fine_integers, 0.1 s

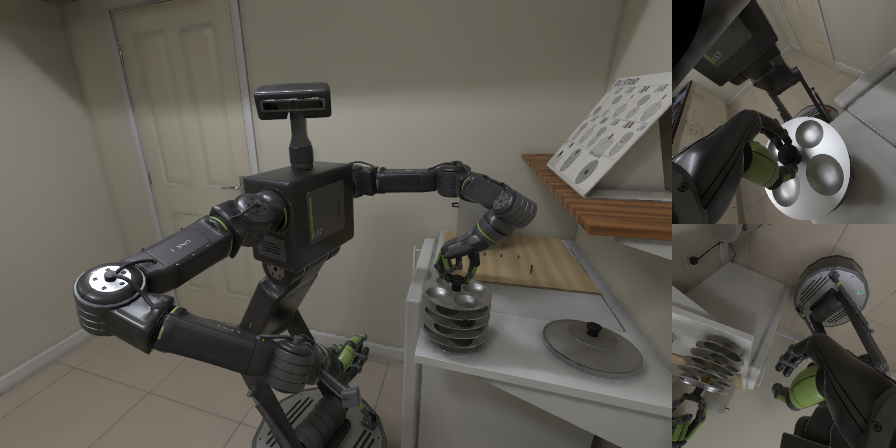R 331 -209 974, 4 100 5, -12 6 -99, 17, tips 15 31 124, 23 63 125, 6 63 125, -10 40 66, -21 39 60. L 442 65 1034, 0 5 -100, 99 11 1, 25, tips 15 -26 124, 24 -66 125, 7 -66 125, -10 -43 56, -22 -42 51. Base. Camera 636 -701 1450, -55 76 -34, 82 57 -4
33057,-20875,97432,-15149,1197,692,1656,1485,3118,12382,2334,6286,12512,628,6260,12539,-977,4030,6608,-2111,3869,5986,44151,6464,103429,-20730,-23230,-560,2508,1530,-2606,12406,2376,-6623,12479,651,-6606,12457,-1002,-4278,5589,-2194,-4201,5099,0,0,0

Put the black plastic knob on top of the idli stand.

33060,-20896,97425,-15160,1197,690,1675,1484,3114,12382,2336,6291,12511,617,6327,12478,-980,4033,6554,-2086,3861,5988,44023,6525,103324,-20694,-23164,-561,2849,1527,-2318,12416,2379,-6950,12480,649,-6872,12472,-1013,-4305,5575,-2157,-4201,5095,1,-6,0
